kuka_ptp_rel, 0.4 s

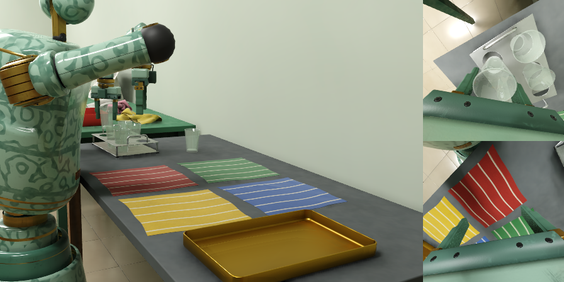R joints 121 2 -83 108 -107 111 -109, 343 62 218, 0 0 -100, 0 100 0, 110. L joints 118 141 -89 135 138 -132 -61, 161 517 122, -1 -1 -100, 97 -25 -1, 61. Torso joints 217. Base. Camera 466 -1333 400, 7 98 -20, 100 -6 3

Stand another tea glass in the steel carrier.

R: PTP_REL {A1 0.00, A2 -0.03, A3 -0.02, A4 -0.06, A5 0.00, A6 0.00, A7 -0.03}
L: PTP_REL {A1 1.08, A2 0.52, A3 -1.95, A4 0.05, A5 -1.95, A6 0.51, A7 -0.80}
L: GRIP(58.1)
